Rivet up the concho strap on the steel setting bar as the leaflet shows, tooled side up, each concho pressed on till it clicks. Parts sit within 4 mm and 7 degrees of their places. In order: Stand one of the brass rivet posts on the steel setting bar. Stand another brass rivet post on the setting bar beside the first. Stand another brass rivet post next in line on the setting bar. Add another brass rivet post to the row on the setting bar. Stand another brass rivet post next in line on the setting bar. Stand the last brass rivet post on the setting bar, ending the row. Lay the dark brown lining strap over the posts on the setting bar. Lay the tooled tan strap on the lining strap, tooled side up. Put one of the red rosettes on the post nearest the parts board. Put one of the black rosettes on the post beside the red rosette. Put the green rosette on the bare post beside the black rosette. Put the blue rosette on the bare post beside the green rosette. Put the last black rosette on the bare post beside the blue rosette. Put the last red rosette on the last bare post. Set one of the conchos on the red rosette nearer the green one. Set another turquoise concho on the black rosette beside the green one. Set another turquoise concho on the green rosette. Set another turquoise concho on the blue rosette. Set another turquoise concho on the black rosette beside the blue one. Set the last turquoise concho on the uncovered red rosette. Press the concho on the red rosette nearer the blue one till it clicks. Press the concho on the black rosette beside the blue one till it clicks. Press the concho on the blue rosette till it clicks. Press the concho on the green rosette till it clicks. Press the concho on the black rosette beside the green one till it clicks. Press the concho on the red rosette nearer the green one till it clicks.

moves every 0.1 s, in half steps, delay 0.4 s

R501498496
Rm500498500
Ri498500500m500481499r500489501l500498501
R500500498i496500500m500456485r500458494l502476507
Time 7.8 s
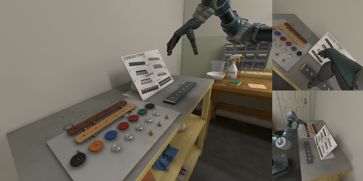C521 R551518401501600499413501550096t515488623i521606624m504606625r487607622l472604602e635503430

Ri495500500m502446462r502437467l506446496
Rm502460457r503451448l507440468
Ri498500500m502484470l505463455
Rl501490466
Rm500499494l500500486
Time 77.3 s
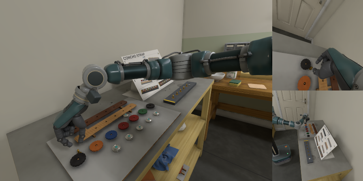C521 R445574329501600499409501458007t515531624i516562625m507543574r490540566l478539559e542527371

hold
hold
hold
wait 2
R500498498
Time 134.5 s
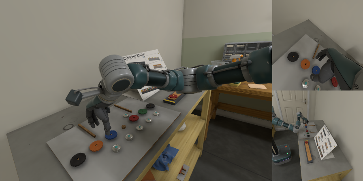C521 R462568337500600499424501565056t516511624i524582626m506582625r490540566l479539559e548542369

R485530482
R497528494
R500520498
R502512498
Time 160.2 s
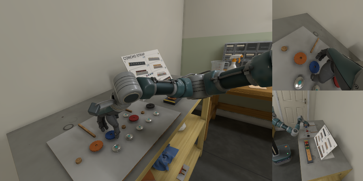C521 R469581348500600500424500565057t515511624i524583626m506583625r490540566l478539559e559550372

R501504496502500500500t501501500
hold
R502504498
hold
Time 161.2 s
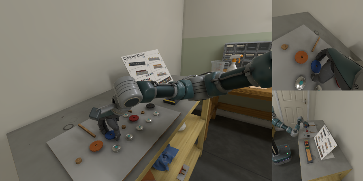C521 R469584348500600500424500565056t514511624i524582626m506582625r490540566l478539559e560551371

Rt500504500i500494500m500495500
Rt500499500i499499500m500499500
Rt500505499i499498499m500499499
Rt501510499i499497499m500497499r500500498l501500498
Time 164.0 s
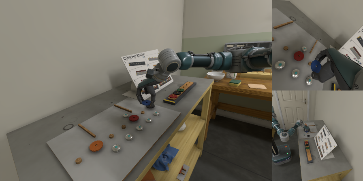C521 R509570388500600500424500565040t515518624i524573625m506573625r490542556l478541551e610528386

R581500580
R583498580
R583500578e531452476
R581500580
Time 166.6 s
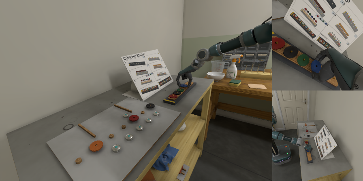C521 R574577451501600500424500564040t515518624i524573625m506573625r490542556l478541551e639497375

R499504496
R500502498
hold
hold
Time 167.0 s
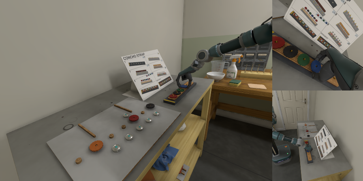C521 R574579451500600500424500564040t515518624i524573625m506573625r490542556l478541551e638498375

hold
Rt501506499i500497499m500497499
Rt500499500i500499500m500499500
Ri500501500m500501500
Rt500499500i500502500m500502500
Rt500499500i500503500m500503500
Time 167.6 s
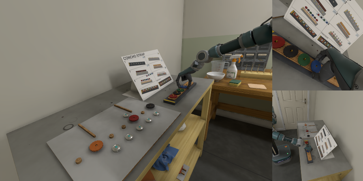C521 R574579451500600500423500564040t515518624i524573625m506573625r490542556l478541551e638498375

Rt500498500i500503500m500503500
Rt500494500i500508500m500508500r500500503l500499501
Rt500496500m500506500r500499504l501498505
Ri500504500m500504500r500497504l500499504
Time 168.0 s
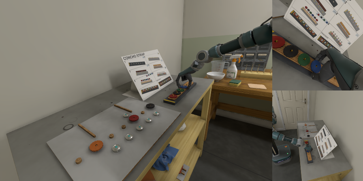C521 R574579451501600500423500564044t515516624i524574625m506575625r490542556l478541551e638498375

Rr500499505
R499492496r500499504l500500502
R501480496r500501503
R499466494r500500502
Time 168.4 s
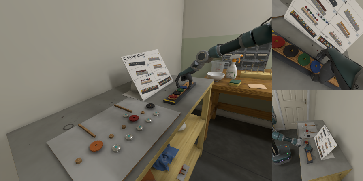C521 R574579451501600500424500564056t515511624i524582625m506582625r490541560l479540554e638498375

R495454493r500500502l500500502
R474454475
R445460451
R422474432l501499501
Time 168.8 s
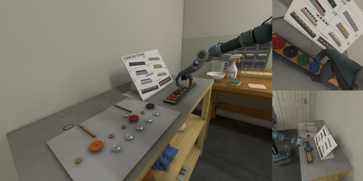C521 R574577451501600500424500564056t515511624i524582625m506582625r490540564l478540557e639497375

R413486425
R413496423
R413498423
R413498423
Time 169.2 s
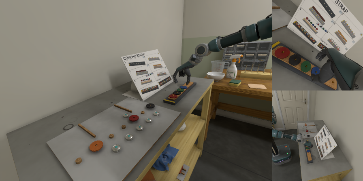C521 R566568444501600501423500564056t515511624i524582625m506582625r490540566l478540559e640494373

R411498421
R411498421
R411498423
R413498423500500502500
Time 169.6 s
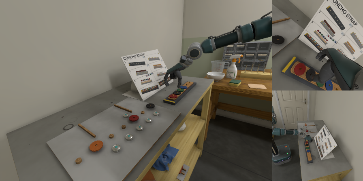C521 R548568429501600501424500564056t515511624i524582625m506582625r490540566l479539559e637494375

R413502423
R422508430
R436518442
R458526461e460540505
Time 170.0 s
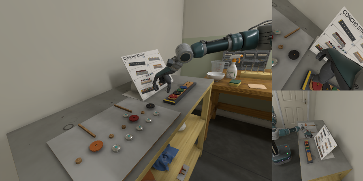C521 R529568414500600500424500565056t515511624i524582625m506582625r490540566l479539559e630506381

R481530480
R495526493
R501520496
R500512498
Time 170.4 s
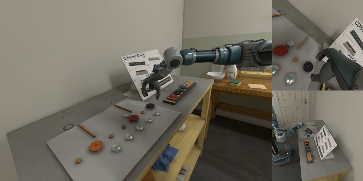C521 R513571401500600500424500565056t515511624i524582625m506582625r490540566l479539559e617523385

hold
hold
R502500498
hold
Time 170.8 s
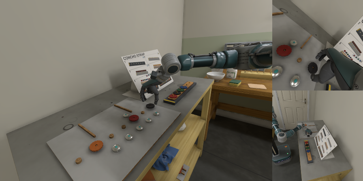C521 R512576400500600500424500565056t515511624i524582625m506582625r490540566l479539559e614526385

hold
hold
hold
R502510498502500500500
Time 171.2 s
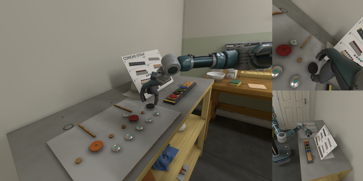C521 R512577400500600500424500565056t515511624i524582625m506582625r490540566l479539559e614527385

R504522497
R504528497
R502524498
R500518498
R499510496
R500504498
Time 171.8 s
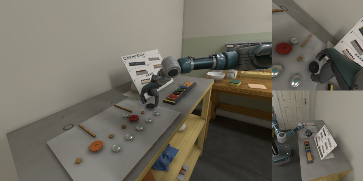C521 R512580400500600501424499565056t515511624i524582625m506582625r490540566l479539559e614527385

R502502498
hold
hold
R502500498t501505500i500495500m500495500
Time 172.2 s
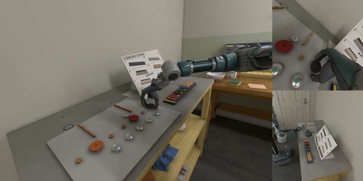C521 R512583400500600501424499565056t514511624i524582625m506582625r490540566l479539559e614528384

R501496496t500505500
Rt500505500i500495500m500495500
R500496498t500505500i500495500m500495500
Rt500504500i500495500m500495500
Rt500504500i500495500m500495500
Rt500500501i500499500m500499500
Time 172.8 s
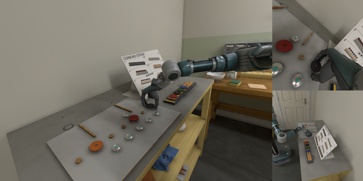C521 R513583400500600501424500565048t515514624i524578625m506578625r490540566l479539559e614528384

Rt501505499i499499499m500498499
Rt501510498i499497499m500497498r500500497l500501498
Rt501513498i499495499m500495498l501500497
Rt500511499m500495499r500500497l501500497
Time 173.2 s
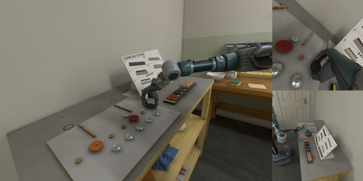C521 R512583400500600501424499565042t515516624i524573626m506573626r490540566l479539559e614528384

Ri500494499m500494499r500500497l501500498
Rl500500498
R500492498r500500497l500500498
R500482498
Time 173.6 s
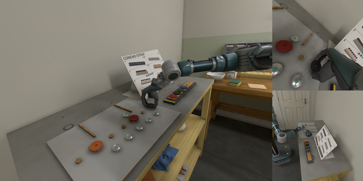C521 R512583400500600501424499565040t515518624i524573625m506574625r491540563l479539557e614528384

R502472498t501511498r499500497l500501498
R504464497
R513456506
R527452521r500501499l500501499
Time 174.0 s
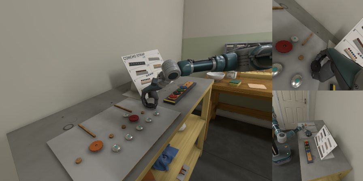C521 R512582400500600501424499565040t515518624i524573625m506573625r491540560l479539554e614528384

R552464543
R570478559
R582490570r500501499l500501499
R582496570
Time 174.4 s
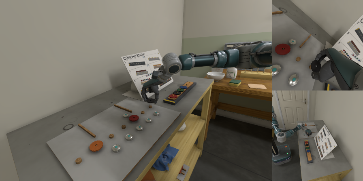C521 R514574401500600501424499565040t515518624i524573625m506573625r490540558l479540552e616525385

R582500570
R582500570498500498500r500501499
R582498572
R582498572e520466483
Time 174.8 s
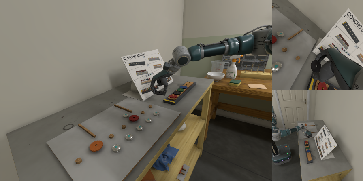C521 R529570414500600501424499565040t515518624i524573625m506573625r490541557l478541551e627511382

R584500569e522478483
R582500570
R582500570
R582498570
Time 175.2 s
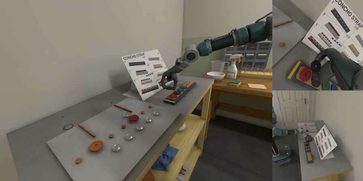C521 R546570429501600500423501564040t515518624i524573625m506573625r490542556l478542551e634497378

R580500570
R577504566
R566512556
R552516543
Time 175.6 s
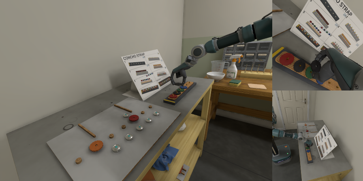C521 R564570444501600500424500565040t515518624i524573625m506573625r490542556l478542551e638494375

R532520526
R518522514
R506518503
R502512498
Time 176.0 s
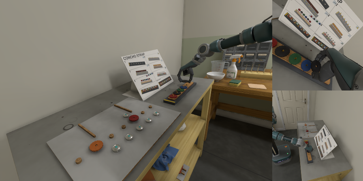C521 R579572458500600500424500564040t515518624i524573625m506573625r490542556l478542551e638497375

R499504496
R499502496
hold
hold
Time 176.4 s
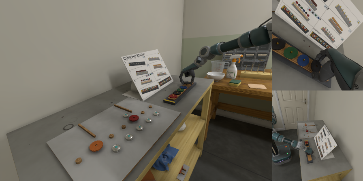C521 R583576461501600500423501564040t515518624i524573625m506573625r490542556l478542551e636501377

hold
R500498500
R502500500
hold
R500502498
R500504498
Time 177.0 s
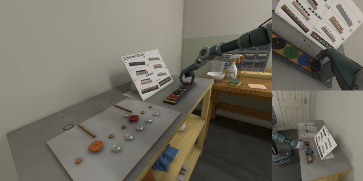C521 R583577461501600500424501564040t515518624i524573625m506573625r490542556l478542551e636501377

R499508496
R499506496
R499504496
hold
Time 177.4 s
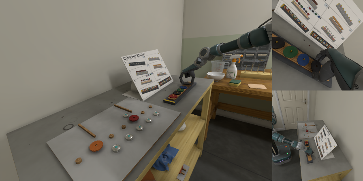C521 R583577461501600500424501564040t515518624i524573625m506573625r490542556l478542551e636501377

hold
hold
Rt501506500i499497500m500497500
Rt500499500i500499500m500499500
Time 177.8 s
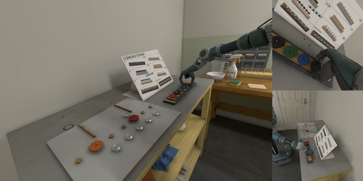C521 R583579461501600500424500564040t515518624i524573625m506573625r490542556l478542551e636502377

Ri500501500m500501500
Rt500499500i500502500m500502500
Rt500499500i500503500m500503500
Rt500498500i500503500m500503500
Rt500495500i500507500m500507500r500500503l500499503
Rt500496500r500499504
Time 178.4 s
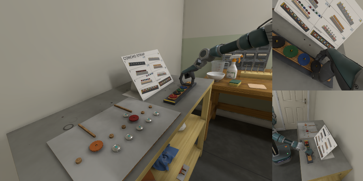C521 R583579461501600500424500564042t515516624i524573625m506573625r490542556l478542551e636502377

Rr500498507l501498506
Rl500499503
R502492498r500499504l500500503
R502482498l500500502
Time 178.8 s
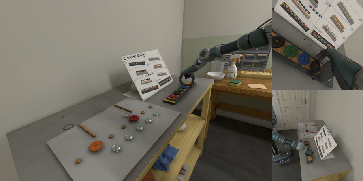C521 R583579461501600500424501564049t515514624i524578625m506578625r490542557l478541552e636502377

R499466494r500500502
R495454491
R476452475500498500500l501500501
R451462448500496500500r500500501
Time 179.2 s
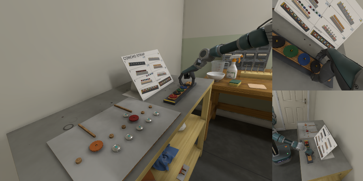C521 R583579461501600500424501564056t515511624i524582625m506582625r490540564l478540557e636502377

R428476427500488500500
R420486418500480500500l500499501
R418494418500476500500
R418498418500474502500
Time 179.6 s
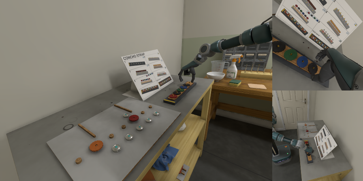C521 R581571459501600500423501564056t515511624i524582625m506582625r490540565l478540559e638499376

R418498418498472502500
R418498418498472500500
R418498418500474500500
R418498416500474500500
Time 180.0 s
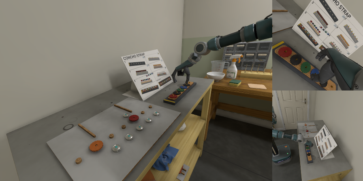C521 R565568444501600501416501554056t515511624i524582625m506582625r490540566l479539560e639495374

R418496416500472502500
R418498418500472502500
R418498418500474502500
R418498418500474500500
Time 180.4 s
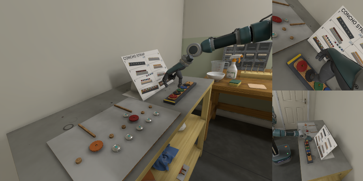C521 R547568428501600500407501537056t515511624i524582625m506582625r490540566l479539560e636498376

R418496418500472500500
R418496418500472500500
R418498416500474502500
R418498416500478502500
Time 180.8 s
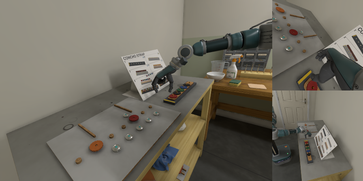C521 R530568411500600500402500518056t515511624i524582625m506582625r490540566l479539560e630507381

R418500418500486500500
R418502418500494500500
R428510427e425540500
R444520441e443528498
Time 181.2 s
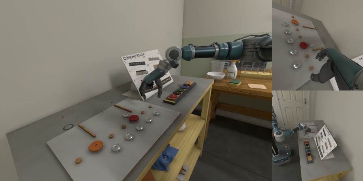C521 R512568395500600500400500499056t515511624i524582625m506582625r490540566l479539560e617520385

R464526460
R485530480
R497528492
R500520498
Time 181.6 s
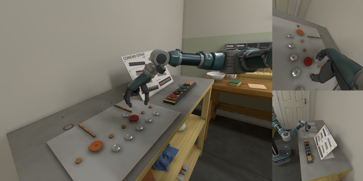C521 R495569379500600499400500492056t515511624i524582625m506582625r490540566l479539560e600531386

R500510498
hold
R502502498
R502500498
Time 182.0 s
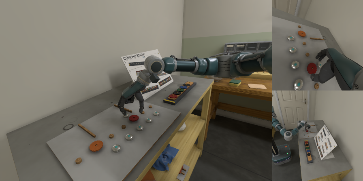C521 R490575374500600499400500492056t515511624i524582625m506582625r490540566l479539560e595535386

hold
hold
R502512498
R504524499500498500500
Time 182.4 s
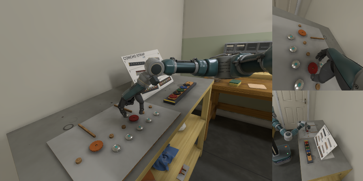C521 R490577374500600499400500492056t515511624i524582625m506582625r490540566l479539560e595535385

R504530499
R502524500
R502518498
R501512496
R499506496
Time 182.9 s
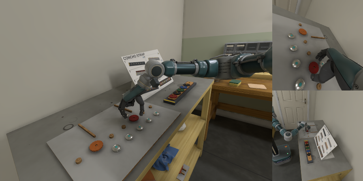C521 R491579374500600499400500492056t515511624i524582625m506582625r490540566l479539560e596536385

hold
hold
R502500498t501505500i499495500m500495500
R502496498
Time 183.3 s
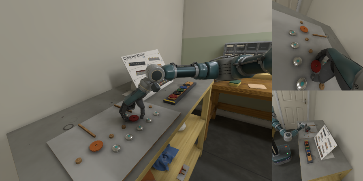C521 R491583374500600499400500492056t515511624i524582625m506582625r490540566l479539560e596537385

Rt500505500i500495500m500495500
Rt500505500i500495500m500495500
Rt500504500i500495500m500495500
Rt500504500i500495500m500495500
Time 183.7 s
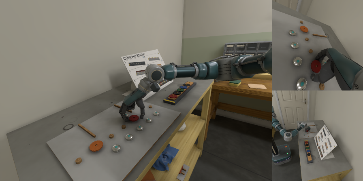C521 R491583374500600499400500492053t515511624i524579625m506580625r490540566l479539560e596537385

Rt500499500i500501500m500498500
Rt500505500i500499500r500500499l500500499
Rt501510499i499497500m500497499r500500497l500500498
Rt501513498i499494499m500496498l501500497
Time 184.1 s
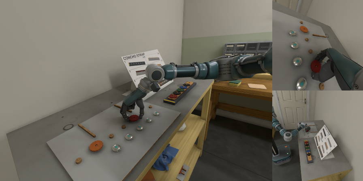C521 R491583374500600499400500492042t515516624i524574625m506574625r490540566l479539560e596537385

Rm500495498r500500497l501501497
Rt500512498i500492499m500493499r500500497
R502496498m500493499r500500497l501500498
R502490498r500500497l500500498
R502482498
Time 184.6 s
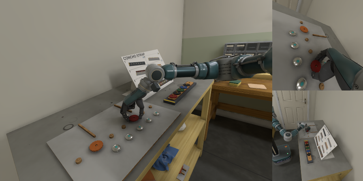C521 R491583374500600499400500492040t515518624i523573625m506573625r490540564l479539557e596537385

R499474496r500500497l500500498
R502464498
R511454509r500501498l500501498
R527452523
